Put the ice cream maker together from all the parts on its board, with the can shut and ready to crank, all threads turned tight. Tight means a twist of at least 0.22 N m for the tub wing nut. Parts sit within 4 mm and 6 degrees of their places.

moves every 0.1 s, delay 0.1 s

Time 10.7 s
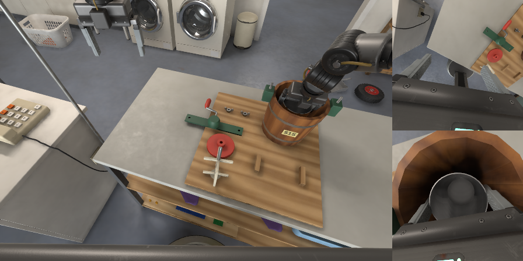C554 R594635378511594533595500469103e621540314 L448574371500600500600500499110e417495316

R499501499499500500500
hold
hold
hold
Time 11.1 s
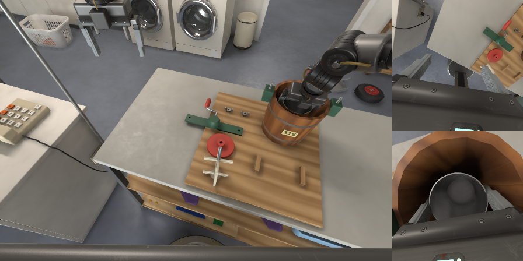C554 R594635378511594533595500468103e621540315 L448574371500600500600500499110e417495316

R500502499499500500510
hold
hold
hold
R500492500
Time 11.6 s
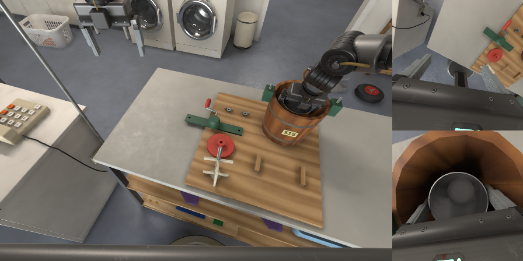C554 R594636378511594532595500468110e621540315 L448574371500600500600500499110e417495316

R500477500
R499462499499500501495
R498452498497500501500
R490455491495501502486
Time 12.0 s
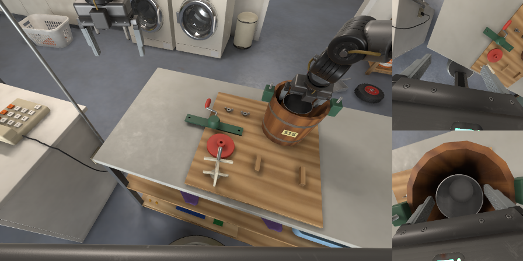C554 R593625378510594532595500469107e621536313 L448574371500600500600500499110e417495316

R475467481492502503500e489475502
R462482472490502503492e483481507
R455492469490502503500
R453498467491501503492
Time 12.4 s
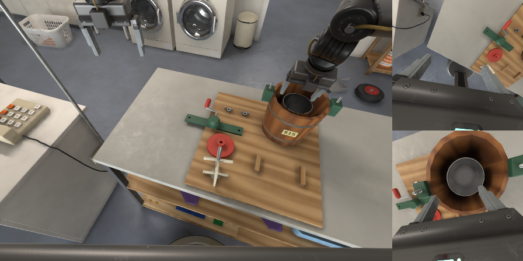C554 R583613370507597521594500466088e618526314 L448574371500600500600500499110e417495316

R453500467491501503500e478491511
R454500466491501503492e474487511
R454500466491502503500e474490511
R453501466491502503493e476497512
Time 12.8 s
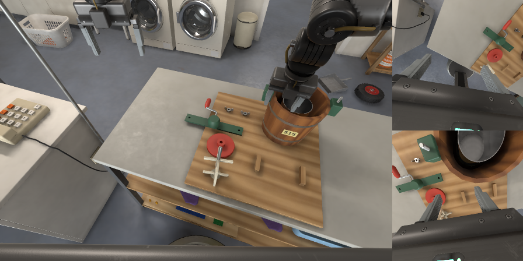C554 R564612356504599510594500465072e610522318 L448574371500600500600500499110e417495316

R452501467491501504500e475500512
R453501467491501504492
R453501466491502504500
R454500466492502503493
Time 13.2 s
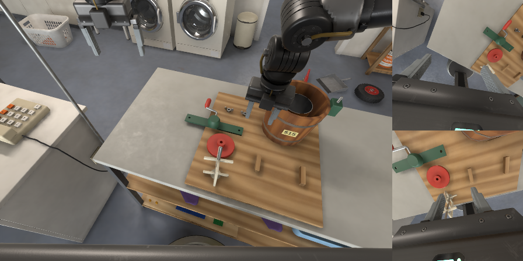C554 R545613343499600498593500463057e600521322 L448574371500600500600500499110e417495316

R453499466492501503500
R455499467492501504493
R456500469492501504500
R464500475493501503497
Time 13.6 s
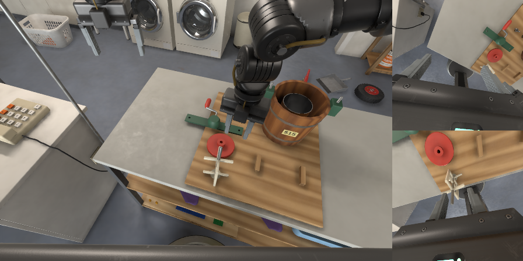C554 R527612330494599487592500461043e589523327 L448574371500600500600500499110e417495316

R474500481495501502500e483504505
R485499489497501502500e491500502
R494500495
hold
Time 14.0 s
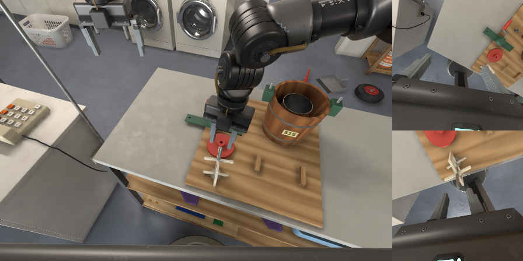C554 R517613323492598481591500459040e581525329 L448574371500600500600500499110e417495316

hold
hold
R501506499
R502513498500501500500
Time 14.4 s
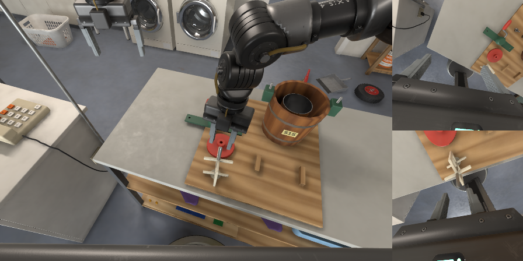C554 R517613323491598481591500459040e581525329 L448574371500600500600500499110e417495316

R502520498
R502524499
R501526500
R500524500
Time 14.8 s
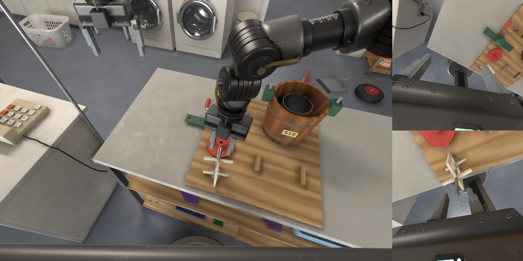C554 R517622322491598481591500459040e581531330 L448574371500600500600500499110e417495316

R499514500
R500505500
hold
R501500499500500500460
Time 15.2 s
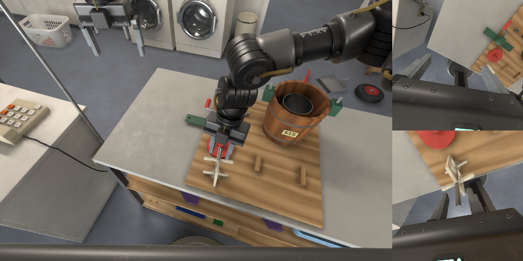C554 R517627322491598481591500459040e580536331 L448574371500600500600500499110e417495316

hold
hold
hold
hold
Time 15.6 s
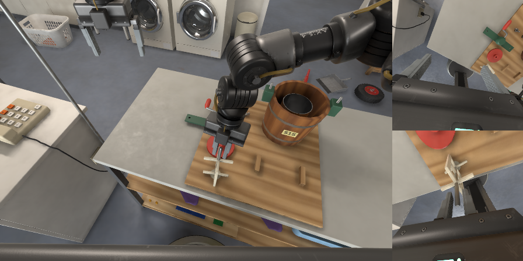C554 R518627322491598481591500459014e580536331 L448574371500600500600500499110e417495316

hold
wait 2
R502486502500501500500
R505473504500502500500
R512467509500508500500
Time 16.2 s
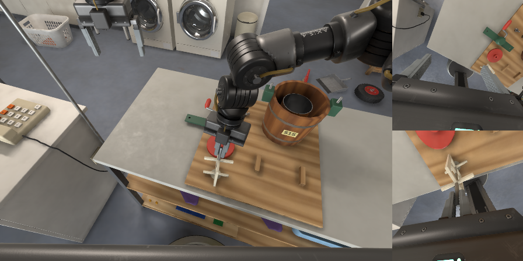C554 R518625322491598481591500458009e581535331 L448574371500600500600500499110e417495316

R520469514500515500500
R526470519500518500500e532480487
R529471520500519500500e531480485
R529471520500519500500
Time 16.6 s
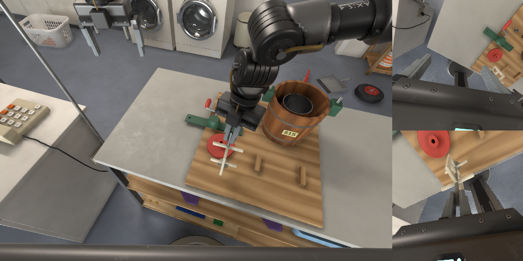C554 R525612328488598483582500443009e591526327 L448574371500600500600500499110e417495316

R528471520500519500500
R528470521500519500500
R528471521500519499500e521478482
R528470521500519500500e517475481
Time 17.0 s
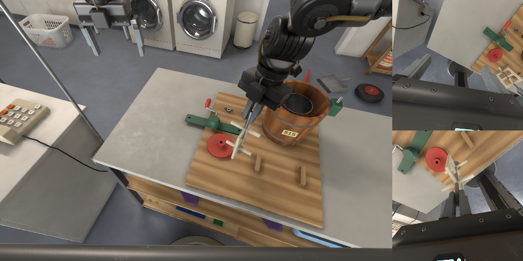C554 R537600336483598487564500423009e603520320 L448574371500600500600500499110e417495316

R528470521500519500500e517478481
R528471520500519500500e514479482
R529471520500519499500e511478482
R529470521500519499500e509481484
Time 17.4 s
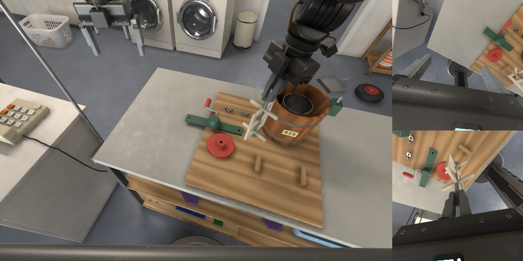C554 R548588345480598491541500409009e610510313 L448574371500600500600500499110e417495316

R529470521500519500500e507481484
R529471521501519500500e504480484
R528473520501518500500e502483487
R528477520500519500500
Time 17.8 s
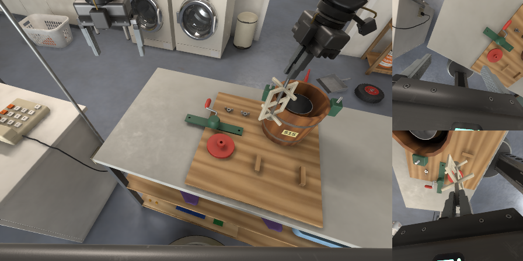C554 R560576353479598497515500401009e613502306 L448574371500600500600500499110e417495316

R528483521500519500500
R528492521500519499500
R529499521500519499500
R530508521500519500500
